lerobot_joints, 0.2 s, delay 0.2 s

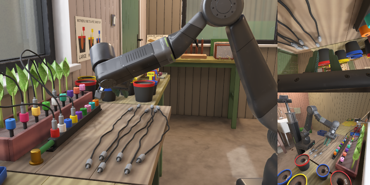R joints 8 38 74 -49 81 -61, 561 -283 86, -22 -72 -66, 93 -36 8, 24. Torso joints 227. Base. Camera 522 716 314, -2 -98 -22, -100 2 0
{"j1.pos": 8.2, "j2.pos": 38.4, "j3.pos": 74.4, "j4.pos": -48.6, "j5.pos": 81.2, "j6.pos": -60.7, "grip.pos": 22, "t1.pos": 226.8, "forward.pos": 0.0, "left.pos": 0.0, "turn_left.pos": 0.0}

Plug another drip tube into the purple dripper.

{"j1.pos": 9.2, "j2.pos": 41.3, "j3.pos": 80.7, "j4.pos": -55.9, "j5.pos": 76.9, "j6.pos": -59.7, "grip.pos": 22, "t1.pos": 226.8, "forward.pos": 0.2, "left.pos": 0.1, "turn_left.pos": 0.0}
